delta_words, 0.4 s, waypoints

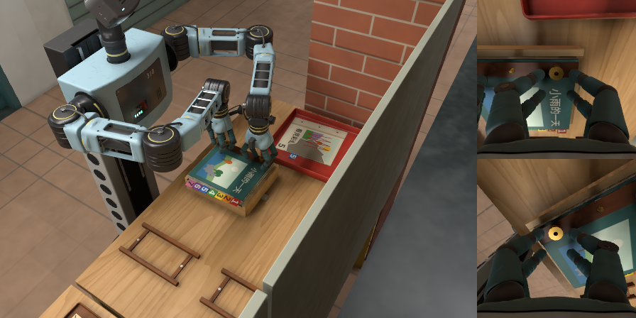R -98 954 1009, 0 100 0, 49 0 -87, 34, tips 19 -25 131, 19 26 131, -19 25 131, -19 -24 131. L 24 953 925, 0 100 0, 83 0 -56, 35, tips 19 26 131, 19 -25 131, -19 -25 131, -19 25 131. Base. Camera 1048, -3 71 70, 100 5 0

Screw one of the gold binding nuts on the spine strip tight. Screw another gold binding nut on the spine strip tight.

R right 15 down 1 near 9 ccw 60 close 5t500501500i500499500m500499500r500501500 L right 18 down 2 near 1 ccw 60 close 7t499497500i500502500m500502500r500498500 B500500500
